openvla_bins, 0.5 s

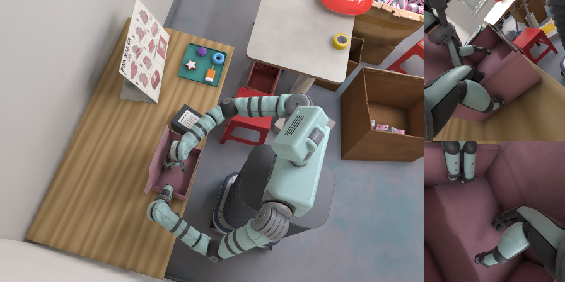R -168 120 1601, 32 31 89, -95 14 29, 59, tips 13 3 104, 18 75 105, 4 74 105. L -195 240 1553, -7 26 96, -19 94 -27, 5, tips 12 -31 104, 17 -47 105, 4 -49 104. Base. Camera 2380, 8 -35 -93

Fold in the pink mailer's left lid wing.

128 129 130 127 129 128 193 128 128 128 128 128 128 128 129 128 128 128 128 127 128 129 0 128 130 129 127 126 129 128 127 128 128 128 128
